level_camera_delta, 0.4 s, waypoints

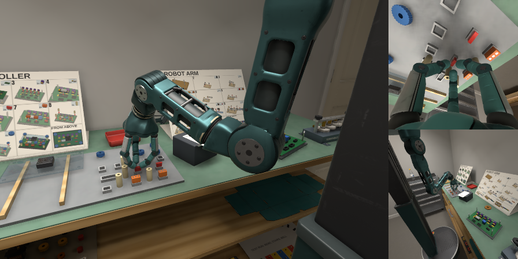R -157 319 546, -14 99 -7, 43 0 -90, 15, tips 0 -16 152, 13 8 151, -13 8 152. Base. Camera 365, 1 36 93, 100 -3 0

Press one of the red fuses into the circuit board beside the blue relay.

R500515500500500500503t500500501i502501501m498501501 B500500500
